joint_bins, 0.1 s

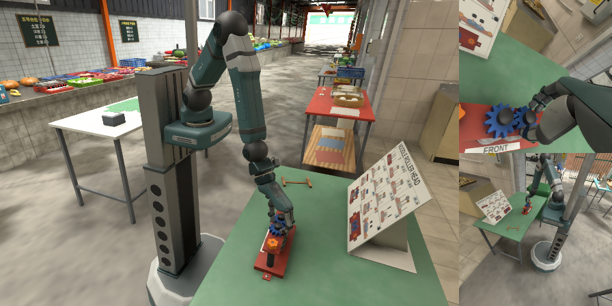R joints 32 38 124 -19 0, 484 -252 120, 0 1 -100, 84 -54 -1, 35, tips 15 22 124, 24 71 125, 7 72 125. Torso joints 729. Base. Camera 590 -863 652, -37 82 -44, 91 41 1

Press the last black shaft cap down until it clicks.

128 120 131 133 128 120 128 122 128 128 134 128 128 134 128 128 128 128 128
